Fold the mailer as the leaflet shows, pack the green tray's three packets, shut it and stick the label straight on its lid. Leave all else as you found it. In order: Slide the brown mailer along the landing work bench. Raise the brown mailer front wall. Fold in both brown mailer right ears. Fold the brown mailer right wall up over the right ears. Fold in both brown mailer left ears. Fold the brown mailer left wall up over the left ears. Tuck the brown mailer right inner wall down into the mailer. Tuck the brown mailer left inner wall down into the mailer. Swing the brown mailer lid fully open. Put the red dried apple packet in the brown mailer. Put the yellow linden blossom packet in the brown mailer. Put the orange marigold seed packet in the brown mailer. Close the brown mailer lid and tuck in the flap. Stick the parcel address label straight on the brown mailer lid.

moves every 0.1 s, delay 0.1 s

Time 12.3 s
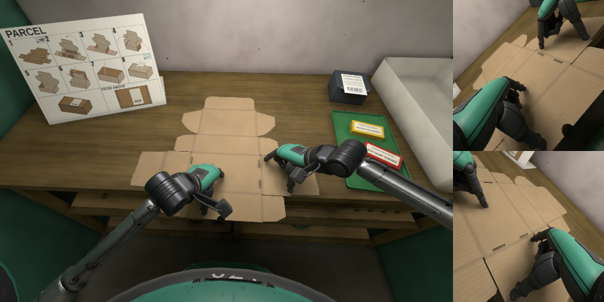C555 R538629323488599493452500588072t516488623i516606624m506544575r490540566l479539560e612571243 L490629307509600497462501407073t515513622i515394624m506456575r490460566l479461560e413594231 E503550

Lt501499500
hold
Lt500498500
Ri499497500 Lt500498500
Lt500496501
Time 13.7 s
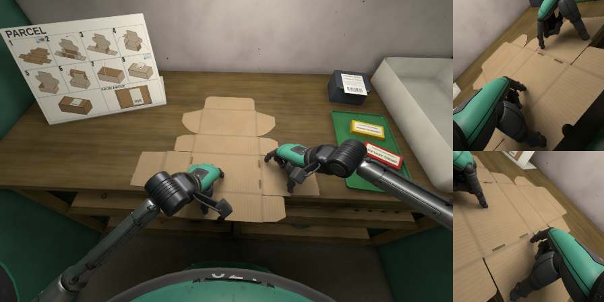C555 R538629323488599493452500588071t515487623i516603624m506544575r490540566l479539560e612571243 L490629307509600497462501407069t516509623i515394624m506456575r490460566l479461560e413594231 E503550

Ri500490503
R500504498 Lt499499500
Rt501502501
Ri500492501
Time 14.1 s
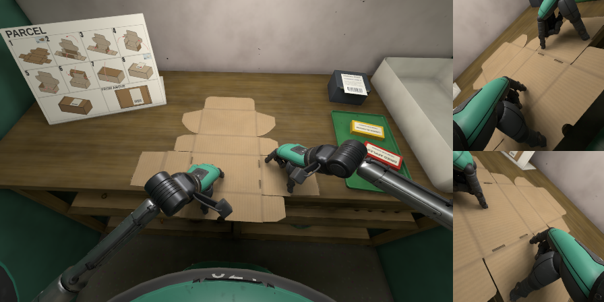C555 R537629323488599494452499588070t515487623i515600626m506544575r490540566l479539560e612571243 L490629307509600497462501407069t516509623i515394624m506456575r490460566l479461560e413594231 E503550

Rt501503501i500493501
Ri500494501 Li500502501
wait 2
Rt502504501 Lt500499500
hold
Ri501493501 Li500502501
Ri501492502
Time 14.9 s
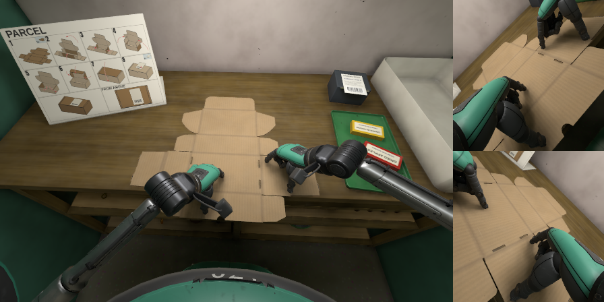C555 R537629323488599494452499588070t515487623i515600625m506544575r490540566l479539560e612571243 L490629307509600497462500407068t515508623i515394624m506456575r490460566l479461560e413594231 E503550

hold
Ri501491502
hold
hold
hold
Rt501505501
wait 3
Rt501505501
Rt501504501
hold
hold
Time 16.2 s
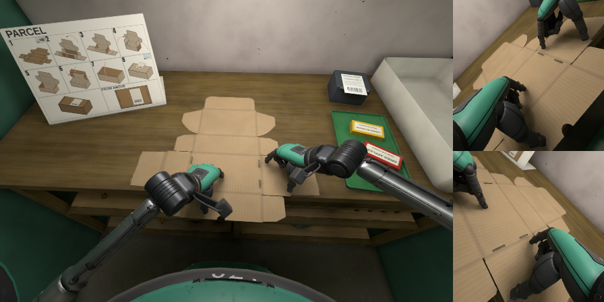C555 R537629323488599494453499588068t516489623i516599625m506544575r490540566l479539560e612571243 L490629308509600497462501407068t515508623i515395624m506456575r490460566l479461560e413594231 E503550

Rt500503500
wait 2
Rt500504501i500492502
Rt500503501
hold
Ri500493501
Ri500494501
Rt500503500
hold
R501503499i500494501
R501493498
R503482500498501501500i500495501 Lt501499500
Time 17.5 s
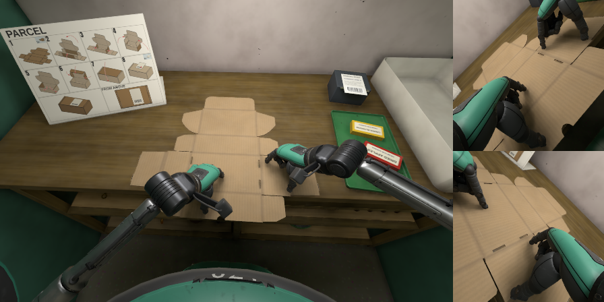C555 R537629323488599494453500588066t515490622i515598626m506544575r490540566l479539560e612571243 L490629308509600497462501407068t515508623i515395624m506456575r490460566l479461560e413594231 E503550

R511475507489506509500t500498501i500501500
R522475514479512517500t500497500i500510498
R528476519473515522500t500497500i500511497
R529476519472516524500i500508498 Li500501500
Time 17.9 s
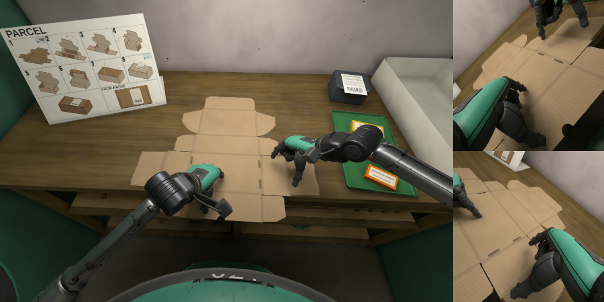C555 R541620324476595481460508591066t515489623i515597626m506544575r490540566l479539560e614566245 L490629308509600497462501407067t516508623i515395624m506456575r490460566l479461560e413594231 E503550

R528477518472516524500i500504499
R527477516472516524500 Lt500499501
R526478516472515523500
R526479515472515523500 L499501500501500500500i500499499
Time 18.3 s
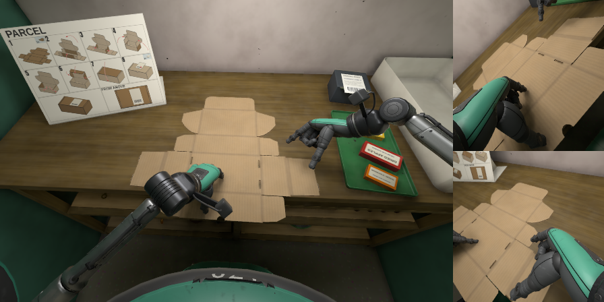C555 R552610331440568458474533591072t515488623i515605624m506544575r490540566l479539560e613565249 L490629308509600497462501407067t516508623i515396624m506456575r490460566l479461560e413594231 E503550

R523482516472516523500 L498502499505499498500
R518487517472517522500 L497502497510498496500t499500500i500498499
R509496519472518520500 L496502495517498494500t499500499i500496498
R500504521472519518500 L497503495521500492500i500495497
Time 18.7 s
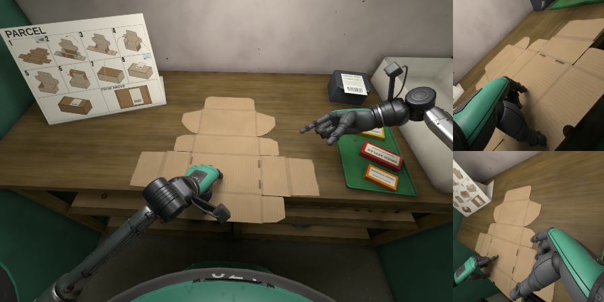C555 R560601337414526456479559577071t515488623i515605624m506544575r490540566l479539560e609567255 L489629307511599504463508407065t516508624i515398625m506456575r490460566l479461560e411593227 E503550

R492511523472520517500 L497503495520501492500i500495498
R489514524471521516500 L498503496516501494500t499500500
R487516524471521516500 L499502498509501497500i500495498
R486515524471521516500 Lt499500500
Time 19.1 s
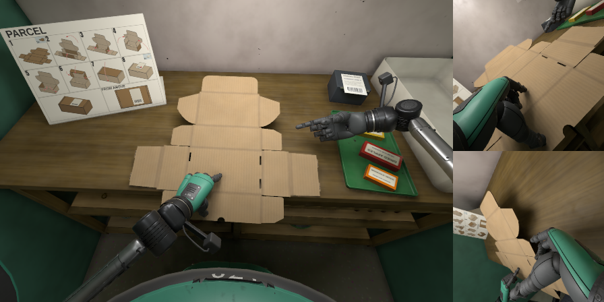C555 R558602348403489480480581555071t515488623i515605624m506544575r490540566l479539560e603572260 L489629307521593529466534413066t516508623i515397625m506456575r490460566l479461560e408589213 E503550

R486515524471521516500
R486513523472520516500e490509501
R488511519476517513500
R491508515482513510500
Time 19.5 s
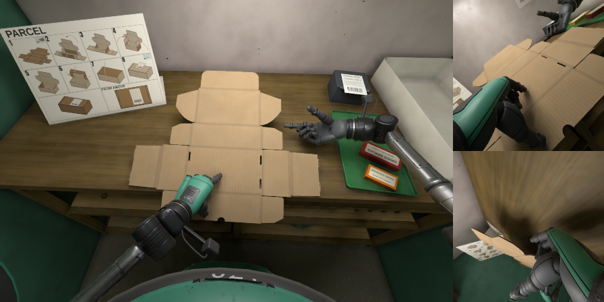C555 R553607359408466517471592526071t515488623i515605624m506544575r490540566l479539560e597577262 L489629306522593531465537414066t516508623i515397624m506456575r490460566l479461560e408588212 E503550

R495504508490508505500 Li500495498
R498501503496503502500 Lt499500500
Li500495498
Li500495498
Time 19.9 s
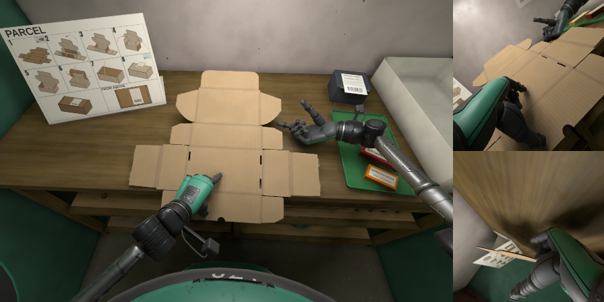C555 R550609363414462535465593514071t515488623i515605624m506544575r490540566l479539560e596578261 L489629306522593531465537414067t516508623i515396624m506456575r490460566l479461560e408588212 E503550

Li500497499
Li500499500
hold
hold
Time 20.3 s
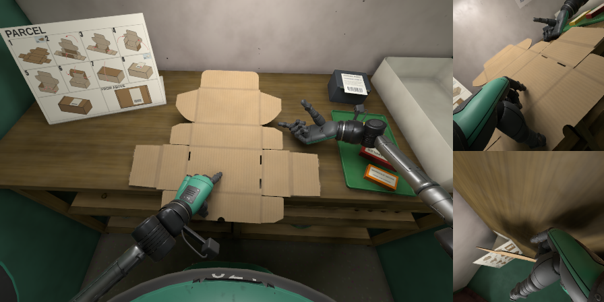C555 R550609363414462535465592514071t515488623i515605624m506544575r490540566l479539560e596578261 L489629306522593531465537414068t516508623i515394623m506456575r490460566l479461560e408588212 E503550

hold
hold
Lt498500500
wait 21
R492498500500498500500
R483496501500495500500
R474494501500492500500
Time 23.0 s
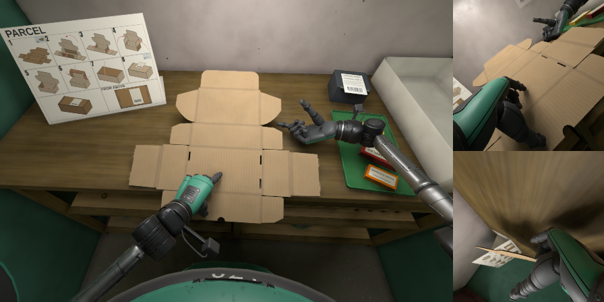C555 R548609363414462533464592513071t515488623i515605624m506544575r490540566l479539560e595578262 L489629306522593531465537414068t515508623i515394624m506456575r490460566l479461560e408588212 E503550

R470492502500491499500
R474491500500492499500
R484490499500495500500
R491492498500497500500
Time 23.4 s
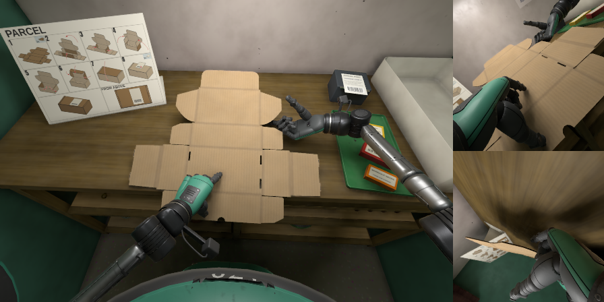C555 R538606363410463524464593509071t515488623i515605624m506544575r490540566l479539560e592577267 L489629306522593531465537414068t516508623i515394624m506456575r490460566l479461560e409588212 E503550

R495493499 L500499500
L500494500
L500487501
L500481503e493498508
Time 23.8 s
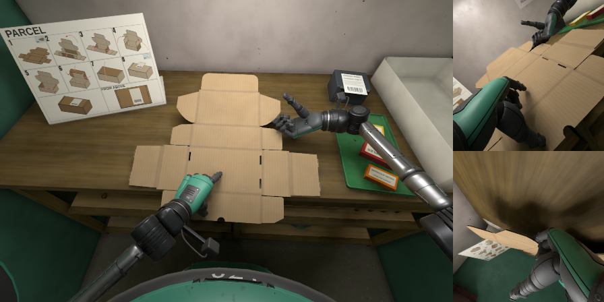C555 R536603363410463522464593509071t515488623i515605624m506544575r490540566l479539560e592577267 L489628306522593531465537414068t515508623i515394624m506456575r490460566l479461560e408588212 E503550

L502478505501501501500t500502500
L506484505505505509500t501504500
L511492505509510518500
L513497505511513523500
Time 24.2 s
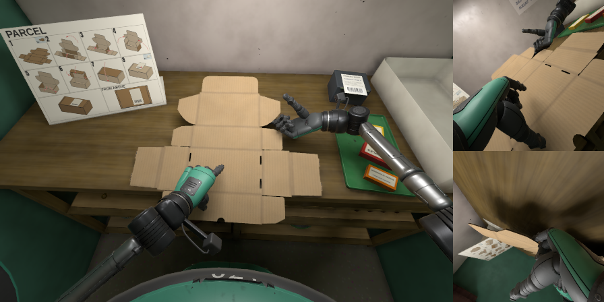C555 R536604363410463522464593509072t515488623i515605624m506544575r490540566l479539560e592577267 L490621308516592535458538417071t515511623i515394624m506456575r490460566l479461560e407588216 E503550

L513498504511513524500
L513498504512513523500
L513498504512513523500
L513498504511513523500
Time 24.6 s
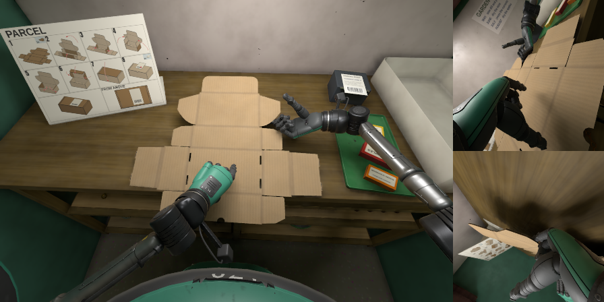C555 R536604363410463522464593509072t515488623i515605624m506544575r490540566l479539560e592577267 L495620311493587549432532434072t515512623i515394624m506456575r490460566l479461560e409592225 E503550

Ri500501500 L513498503511513524500
L513498503511513523500
L512500503511513523500
L512502504511513523500
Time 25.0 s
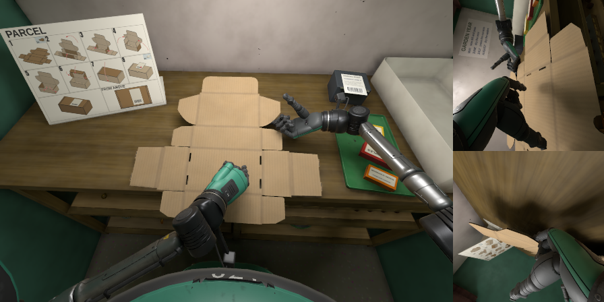C555 R536604363410463522464593509072t515488623i515606623m506544575r490540566l479539560e592577267 L499619312478575563415517450072t515512623i515394624m506456575r490460566l479461560e413594233 E503550

L511506503511512522500
L507516502507508514500
Ri500499500 L502525501
L500527500500501501500e499500500
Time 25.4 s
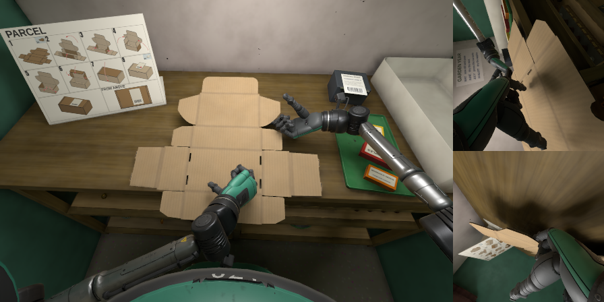C555 R536604363410463522464593509072t515488623i515607623m506544575r490540566l479539560e592577267 L503623314470557577406497465072t515512623i515394624m506456575r490460566l479461560e416596239 E503550

Ri500498501 L500523499
L499519499i503501501
Ri500494502 L499516500i505501501
Ri500492503 L499513499
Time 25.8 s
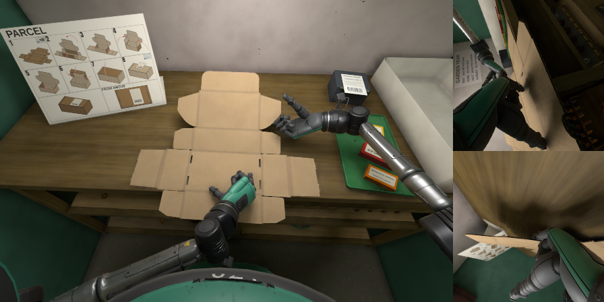C555 R536604363410463522464593509074t515488623i515611622m506544575r490540566l479539560e592577267 L503629315471556578406499466072t514512623i510394623m506456575r490460566l479461560e416596239 E503550

Ri500491503 Li507501501
Lt504499501
Ri500491503 Lt505499501i508502502
Ri500491503 Lt506499501i509502502
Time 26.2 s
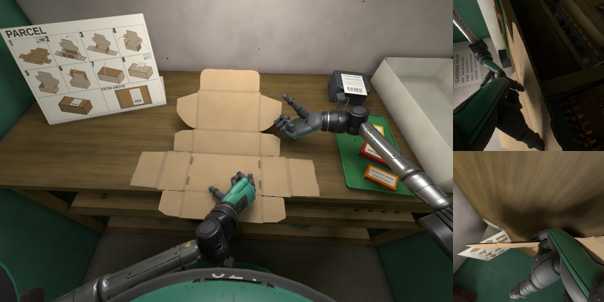C555 R536604363410463522464593509073t515488623i515608622m506544575r490540566l479539560e592577267 L503630315471556578406499465073t511513622i510394622m506456575r490460566l479461560e416596238 E503550

hold
Ri500491502 Lt507499501i510502502
Lt508499501i511502502
Lt508498501i512503502
